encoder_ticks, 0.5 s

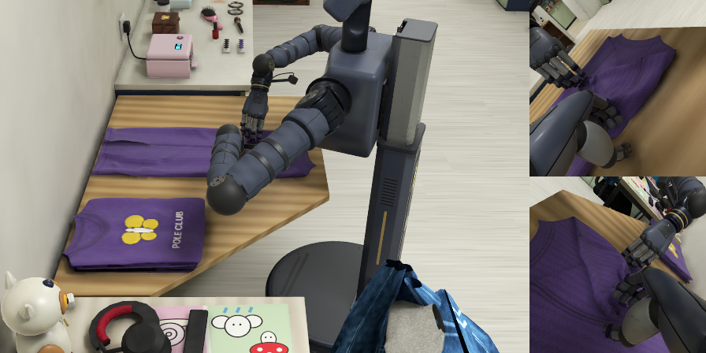R joints 62 51 -79 127 88 -56 -37, 349 -68 769, 7 6 -100, -24 97 4, 40, tips 15 20 125, 21 74 126, 4 75 125, -12 75 122, -28 77 109. L joints 52 64 -78 136 78 -51 -25, 305 123 737, 1 -1 -100, 0 100 -1, 30, tips 15 -25 124, 21 -69 125, 4 -69 125, -12 -70 121, -27 -72 110. Torso joints 557. Base. Camera -302 1616 1859, 28 -77 -57, -93 -36 2
2758,2630,1153,3490,3055,1411,1626,40,15,20,125,21,74,126,4,75,125,-12,75,122,-28,77,109,2642,2780,1163,3591,2932,1470,1761,30,15,-25,124,21,-69,125,4,-69,125,-12,-70,121,-27,-72,110,557,0,0,2048

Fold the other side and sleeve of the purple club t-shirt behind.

2731,2618,1135,3469,3027,1427,1610,40,15,20,125,21,74,126,4,74,126,-12,74,122,-28,76,109,2640,2775,1159,3586,2927,1466,1763,34,15,-24,124,21,-71,126,3,-75,128,-12,-70,121,-27,-72,110,557,0,0,2048
